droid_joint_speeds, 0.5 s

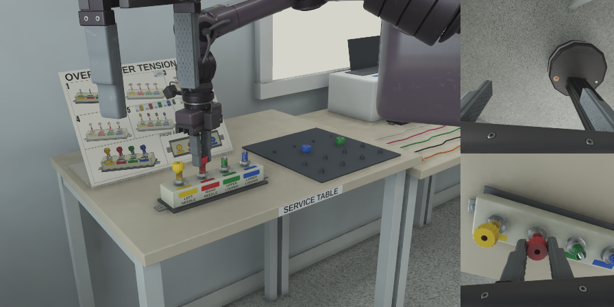R joints 90 22 -106 79 -74 3 155, 529 -103 941, 0 0 -100, -14 -99 0, 25. L joints 28 138 -10 131 -77 47 119, 285 394 1220, 0 0 -100, 0 -100 0, 110. Torso joints 807. Base. Camera 37 742 1308, 42 -84 -34, -90 -43 -3

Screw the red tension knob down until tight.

[0.04, -0.01, -0.06, 0.02, 0.03, 0.04, -0.44, 0.67, 0.01, 0.00, -0.01, 0.00, 0.00, 0.00, 0.00, 0.00, 0.000, 0.000, 0.000, 0.000]
